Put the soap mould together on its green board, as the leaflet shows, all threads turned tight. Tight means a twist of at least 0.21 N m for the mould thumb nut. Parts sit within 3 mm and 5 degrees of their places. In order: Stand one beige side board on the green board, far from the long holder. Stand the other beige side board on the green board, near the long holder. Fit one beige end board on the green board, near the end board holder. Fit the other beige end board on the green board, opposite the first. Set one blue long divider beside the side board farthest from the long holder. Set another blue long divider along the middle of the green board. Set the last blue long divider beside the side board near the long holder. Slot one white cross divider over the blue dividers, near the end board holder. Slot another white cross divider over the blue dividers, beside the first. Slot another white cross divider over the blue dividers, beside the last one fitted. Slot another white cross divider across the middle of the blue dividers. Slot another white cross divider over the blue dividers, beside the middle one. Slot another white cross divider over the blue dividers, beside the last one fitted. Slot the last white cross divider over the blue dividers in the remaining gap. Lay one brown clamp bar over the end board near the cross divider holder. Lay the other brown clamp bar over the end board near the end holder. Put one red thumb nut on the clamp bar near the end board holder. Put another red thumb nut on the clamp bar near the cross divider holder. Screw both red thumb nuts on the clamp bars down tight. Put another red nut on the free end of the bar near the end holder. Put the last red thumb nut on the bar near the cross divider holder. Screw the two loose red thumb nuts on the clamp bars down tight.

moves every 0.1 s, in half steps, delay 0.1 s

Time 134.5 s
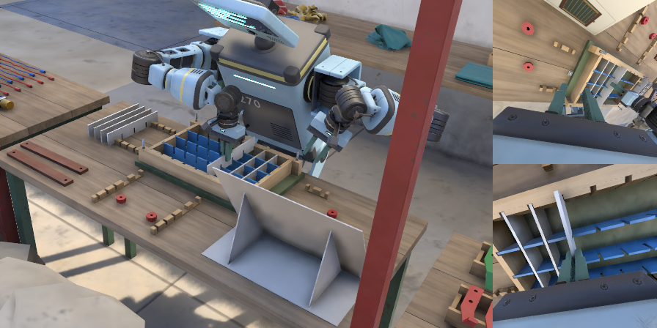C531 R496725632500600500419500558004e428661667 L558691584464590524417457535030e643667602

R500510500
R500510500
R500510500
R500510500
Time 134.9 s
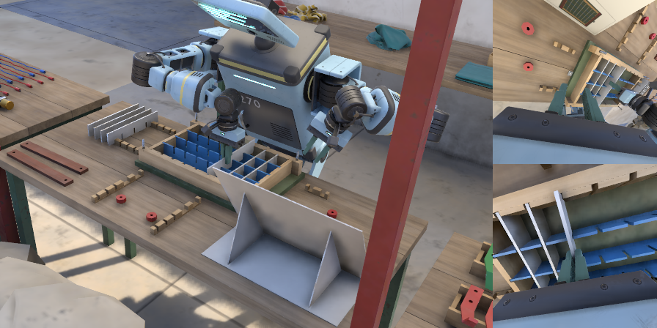C531 R496727632500600500419500558004e428662666 L558691584464590524417457535030e643667602

R500512500
R500512500
R500510500
R500510500
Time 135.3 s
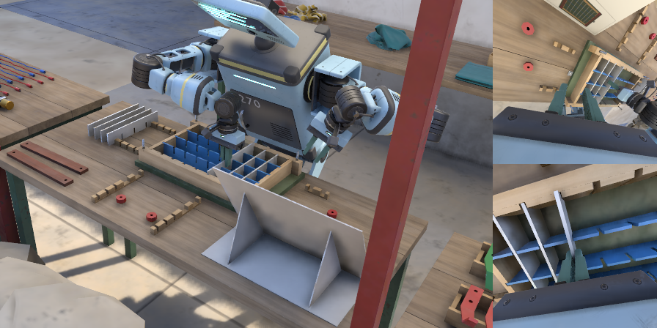C531 R496730632500600500419500558004e428664666 L558691584464590524417457535030e643667602

R500512500
R500512500
R500510500
R500508500
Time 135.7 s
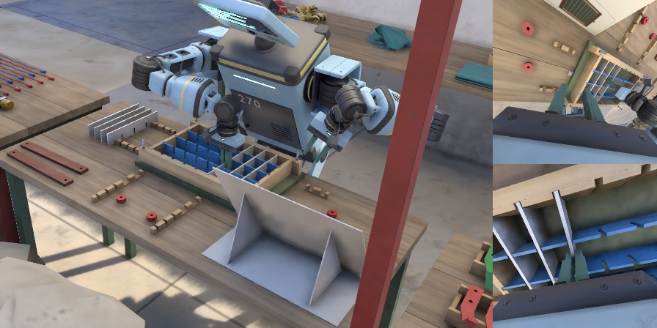C531 R496733632500600500419500558004e428665666 L558691584464590524417457535030e643667602

hold
hold
R500504500500500500517
hold
hold
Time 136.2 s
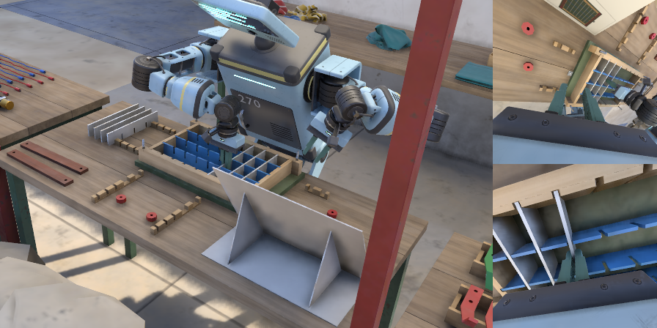C531 R496733632500600500419500558014e428666666 L558691584464590524417457535030e643667602

hold
R500490502
R500470500e500474502
R490454506500500500497
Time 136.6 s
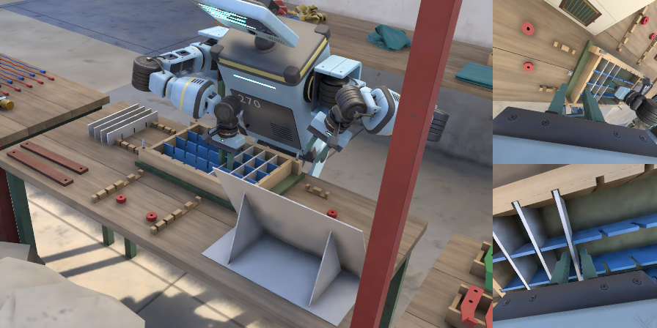C531 R496733632500600500419500558021e428665666 L558691584464590524417457535030e643667602

R469450523
R443462539
R423480554
R413494562
